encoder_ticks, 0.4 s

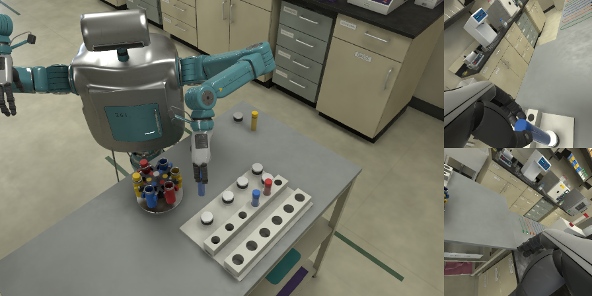R joints 145 77 -59 131 116 -115 60, 299 -314 322, 0 0 -100, 100 -1 0, 96, tips 15 -12 123, 21 106 124, 4 106 125. L joints 145 47 -117 105 88 -67 57, 573 227 211, 0 0 -100, -100 1 0, 17, tips 15 -30 124, 21 -62 125, 4 -62 125. Torso joints 207. Base. Camera 1280 200 1016, -71 9 -70, 12 99 1
3693,2926,1372,3541,3363,735,2736,96,15,-12,123,21,106,124,4,106,125,3697,2582,720,3239,3050,1289,2692,17,15,-30,124,21,-62,125,4,-62,125,207,0,0,2048

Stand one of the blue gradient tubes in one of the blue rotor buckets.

3690,2929,1371,3545,3361,739,2735,96,15,-12,123,21,106,124,4,106,125,3709,2429,765,3267,3071,1257,2867,2,17,-46,119,20,-50,121,4,-57,123,209,0,0,2048
